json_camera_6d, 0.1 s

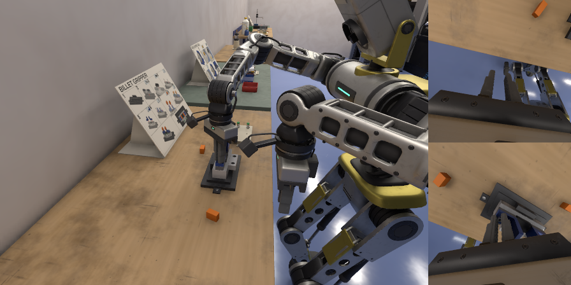R 17 47 778, 0 88 48, -53 -40 74, 9. L 143 123 517, 0 88 48, 18 -47 86, 21. Base. Camera 507, 0 -88 -48
{"right": {"position": [0.017, 0.047, 0.778], "rotation": [-0.847, 0.251, -0.468, -0.531, -0.404, 0.745], "gripper": 0.009}, "left": {"position": [0.143, 0.123, 0.517], "rotation": [-0.983, -0.089, 0.161, 0.184, -0.473, 0.862], "gripper": 0.021}, "base": [0.000, 0.000, 0.000]}

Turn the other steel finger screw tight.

{"right": {"position": [0.017, 0.046, 0.779], "rotation": [-0.998, 0.034, -0.053, -0.063, -0.480, 0.875], "gripper": 0.000}, "left": {"position": [0.143, 0.122, 0.517], "rotation": [-0.983, -0.089, 0.161, 0.184, -0.472, 0.862], "gripper": 0.021}, "base": [0.000, 0.000, 0.000]}
